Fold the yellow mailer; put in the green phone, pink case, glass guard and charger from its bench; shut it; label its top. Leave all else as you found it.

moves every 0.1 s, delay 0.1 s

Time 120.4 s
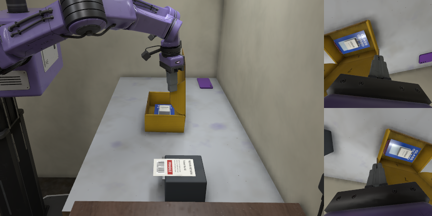C526 R509588479507600503461501592002e455514413 L511588544508600497544499590002e436517587

R497512512500526500500e500494512 L495513488500475501500
R495514511501525497500 L493514488499476498500
R493515511501524494500 L491515489498477495500
R490517510502521490500 L488517490498480491500
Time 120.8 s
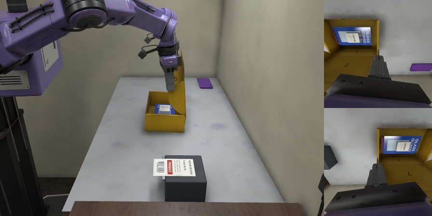C526 R507589483514599500491501600002e454509417 L509589540514599499514499599002e435513586

R488519507502516486500 L486520493498484487500
R486521505502510482500e489481507 L484522495498490483500e483488514
R484523503501505480500e489480511 L483524497498495480500e482490515
R484524501501503478500e489481517 L482525499499498479500e484492513
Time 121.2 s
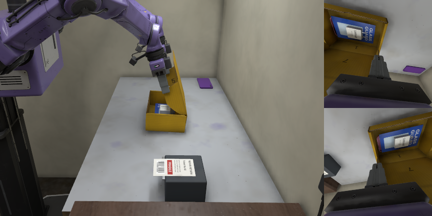C526 R503592484531595499505500600002e451503419 L504592539531595500501500600002e431508589

R484525501500501478500 L483526499499499478500e489495510
R485525500500500478500 L484526499499500478500e494503510
R485525500500500477500 L484526499499500478500e499515513
R486525499500500476500 L486526499499500477500
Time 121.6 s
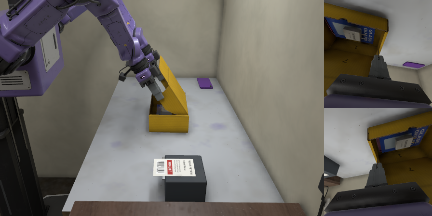C526 R498600485555583498506499600002e448497426 L500599539556583500500501600002e426507594

R487525500501500475500 L487526499499500477500
R490521500501500479500 L490522498498500480500
R494513501
R497506501501500493500 L495505498499500494514
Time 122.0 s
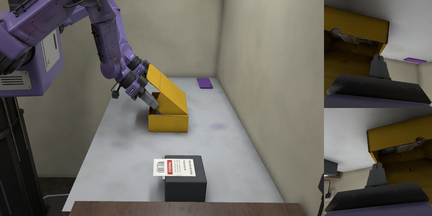C526 R494607485574567497505498600002e448499440 L496607539575567498501502600002e427517599

L494498499
L488490499
L480482500
L477480511500500504492
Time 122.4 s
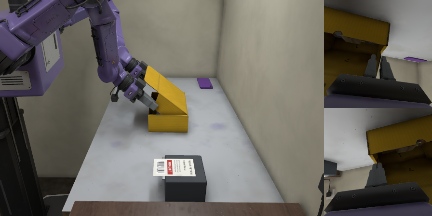C526 R494608485576565498505498600002e449500443 L493606538577564498501502600016e427519600

L480482530499501510500
R499501500500500498500 L485483541499501516495
R499503500500500497500 L489479539498502520500
R498505501500500494500e509513501 L490470526497502522500
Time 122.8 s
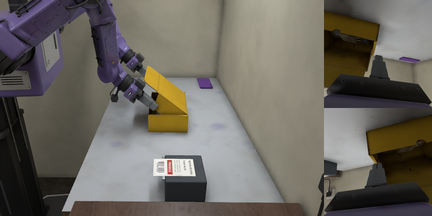C526 R494608485577564498505498600002e449501444 L487599549567574497501502600000e413511608

R498507500500500493500e519527489 L490461512497502522500
R499507500501500493500e522531482 L490454501497502523500e476461484
R500505499501500495500e516523485 L490451495497502523500e482472487
Re508513491 L490452489497502523500e491482489
